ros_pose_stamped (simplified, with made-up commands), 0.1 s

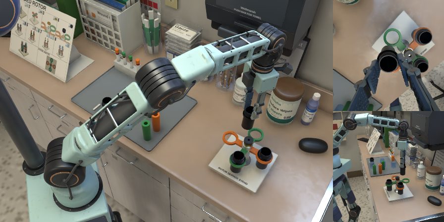R 634 51 233, -1 0 -100, 4 -100 0, 39. Base. Camera 145 -570 1077, 20 63 -75, 94 -33 -3
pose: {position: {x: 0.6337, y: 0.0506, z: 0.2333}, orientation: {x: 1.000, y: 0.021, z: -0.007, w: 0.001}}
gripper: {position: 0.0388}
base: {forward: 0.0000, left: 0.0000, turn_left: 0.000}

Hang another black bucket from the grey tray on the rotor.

pose: {position: {x: 0.6599, y: 0.0341, z: 0.2213}, orientation: {x: 1.000, y: 0.021, z: -0.002, w: 0.002}}
gripper: {position: 0.0329}
base: {forward: -0.0002, left: 0.0000, turn_left: 0.000}
